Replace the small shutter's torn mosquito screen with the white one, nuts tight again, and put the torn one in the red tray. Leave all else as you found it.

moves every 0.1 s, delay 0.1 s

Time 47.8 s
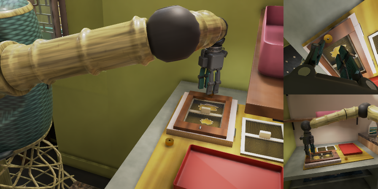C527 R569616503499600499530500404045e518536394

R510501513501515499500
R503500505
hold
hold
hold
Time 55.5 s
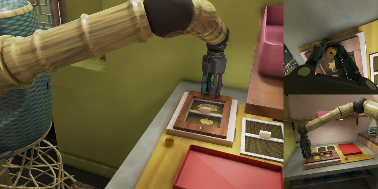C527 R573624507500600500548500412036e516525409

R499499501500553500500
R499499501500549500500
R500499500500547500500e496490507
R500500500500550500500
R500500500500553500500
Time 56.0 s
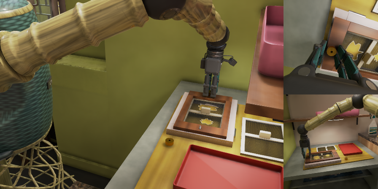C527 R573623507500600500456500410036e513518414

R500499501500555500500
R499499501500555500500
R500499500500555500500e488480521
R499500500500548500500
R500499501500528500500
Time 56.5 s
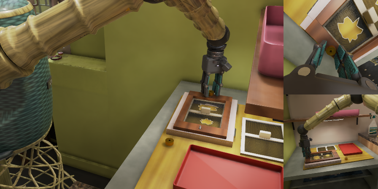C527 R573623507500600500400500499036e508507425

hold
hold
R500500499500500500477
hold
R499500501
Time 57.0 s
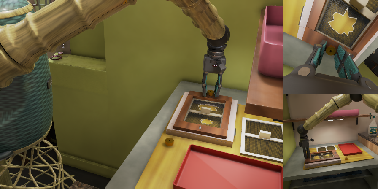C527 R573623507500600500401500515027e507506426

hold
R499500500500493500500
R499500501500472500500
R500500501500453500500
R500500500500445500500
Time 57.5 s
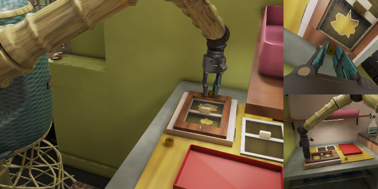C527 R573623507500600499400500498025e508508424

R500500500501444500500
R501500500501444500500
R501500500501444500500
R501500500500445500500
R501500500500445500500
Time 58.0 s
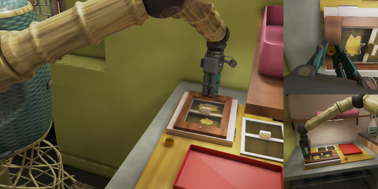C527 R573623507500600500450500413025e514518414

R500500501500446500500
R500501501501447500500
R500501501501447500500
R500501501501446500500
R500501502500446500500
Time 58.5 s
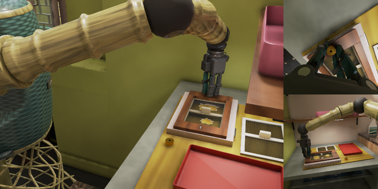C527 R573623507500600499546499411025e517527407

R500501503500447500500
R500501502500447500500
R499501502501447500500
R499501501501447501500
R499501501500446501500
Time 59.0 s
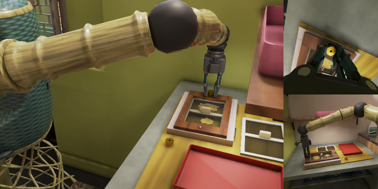C527 R573623507501600500599499489025e519535404

R499501500500446500500
R499501500500447500500
R499501500500447500500
R499501500500447500500
R499501500499447500500
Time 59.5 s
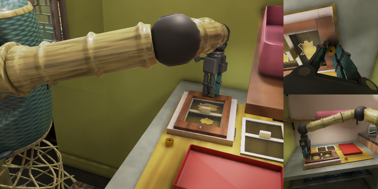C527 R573623508500600500556499583025e521543401

R499501499499447500500
R499501499499447501500
R499501499499447501500
R499501499500447500500e502515495
R499502498500447500500e503523494
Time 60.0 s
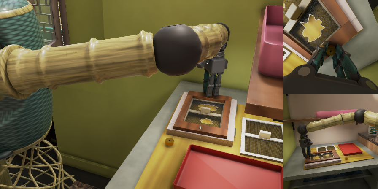C527 R573623508500600500462500593025e522549399

R500502498499453500500
R500502499499473500500
hold
hold
R500502499500500500511
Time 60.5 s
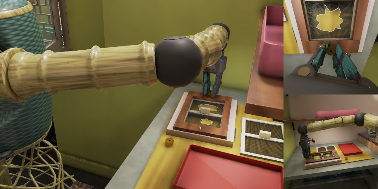C527 R573623508500600500420500560025e522553399

hold
hold
hold
R500499502
R500499502500515500500
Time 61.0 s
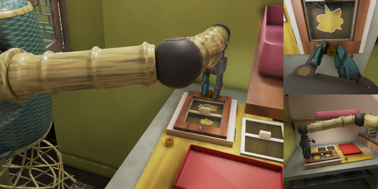C527 R573623507500600500420500560036e522553398

R500499501500536500500
R499499500500549500500e498486501
R499500500500552500500
R499500500500553500500
R500500499500552500500
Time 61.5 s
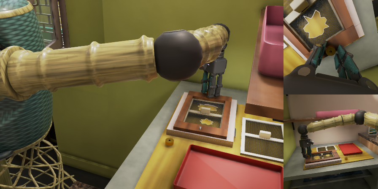C527 R573623508500600500472500596036e522549399

R500499499500553500500
R500499499500553500500
R500499500500552500500
R500500500500552500500
R500500500500553500500
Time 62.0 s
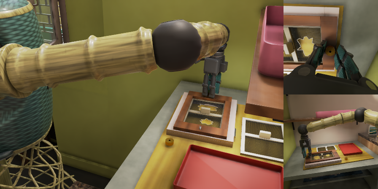C527 R573623507500600500564500577036e521543400

R500499500500553500500
R499499500500552500500
R500500500500552500500
R500500500501552500500
R500499500501553500500
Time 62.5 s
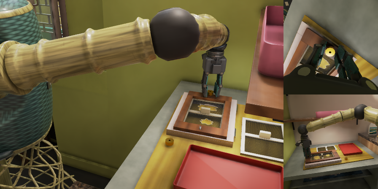C527 R573623507500600500598500480036e519536403

R499499500500553500500
R499499500500553500500
R500499500500552500500
R500500500500552500500
R500500500500552500500
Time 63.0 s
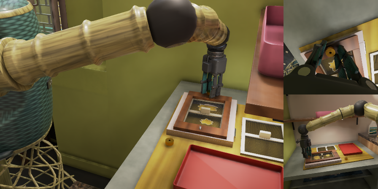C527 R573623507500600500546500411036e518531405

R499500501500553500500
R499499500500554500500
R500499500500555500500
R500499500500555500500
R500499501500555500500
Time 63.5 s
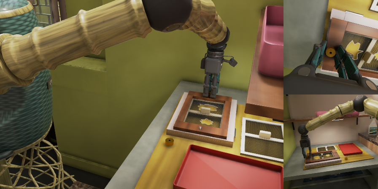C527 R573623507500600500442500419036e515521411

R499500500500555500500
R499500500500555500500
R500499500500554500500e489477521
R500499500500539500500
R500499501500517500500
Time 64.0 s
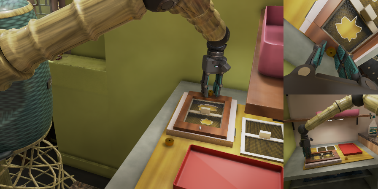C527 R573623507500600500400500505036e510511420

hold
R500500500500500500477
hold
hold
hold
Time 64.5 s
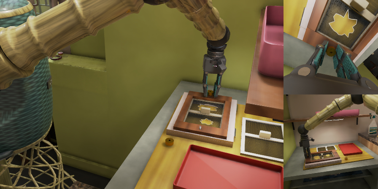C527 R573623507500600500401500513024e510510420

R500499501500499500500
R500499500500483500500
R500499500500461500500
R500499500500448500500
R501500500500445500500
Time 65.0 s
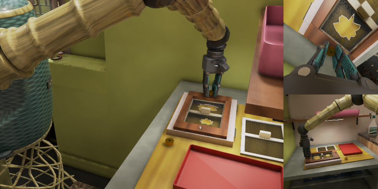C527 R573623507500600499401500485023e511513418

R501500499500445500500
R500500499500445500500
R500500499500445500500
R500500500500445500500
R500500500500446500500
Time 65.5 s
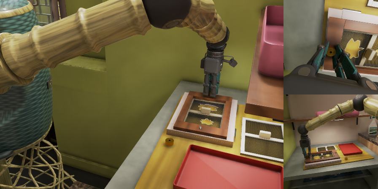C527 R573623507501600499462500408023e516523410

R500500500500447501500
R500500500500447501500
R500500500500447500500
R499500500500448500500
R499500500500448500500
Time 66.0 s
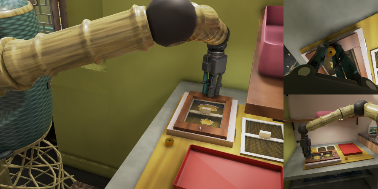C527 R573623507500600500564500423023e519533404

R499500500500447500500
R499500500500447500500
R499500500500448500500
R499500500500448500500
R499500500500448500500
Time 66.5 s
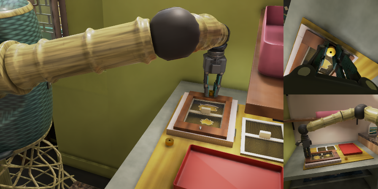C527 R573623507500600500599500511023e520540401

R500500500500447500500
R499500499500447500500
R499500499500447500500
R500500500500448500500
R500500500500448500500
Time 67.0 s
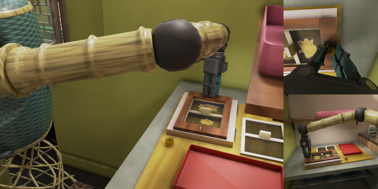C527 R573623507500600500555500584023e521544399

R500500500500447500500
R500500500500447500500
R500501499500448500500
R499501499500448500500e502518495
R500501499500448500500e503524496
